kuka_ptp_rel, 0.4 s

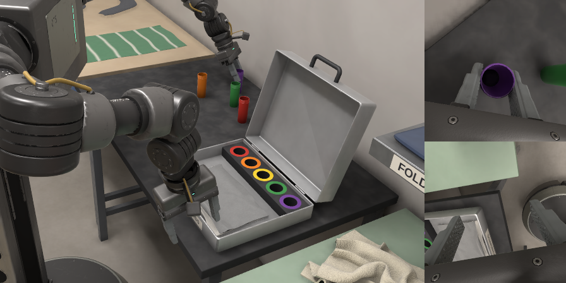R joints 114 59 -123 123 -62 -3 31, 466 -358 193, 19 11 -97, -84 -50 -23, 85. L joints 87 66 -123 70 -25 16 -97, 580 593 68, 46 -18 -87, -37 -93 0, 32. Torso joints 799. Base. Camera 486 -1074 863, 1 84 -55, 100 3 6

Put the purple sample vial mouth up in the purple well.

R: PTP_REL {A1 -0.26, A2 -0.01, A3 -0.06, A4 -0.14, A5 0.19, A6 -0.17, A7 -0.16}
L: PTP_REL {A1 14.21, A2 3.99, A3 -0.35, A4 7.37, A5 -13.14, A6 -1.74, A7 -0.65}
L: GRIP(0.1)
SET_torso({t1 1.5})
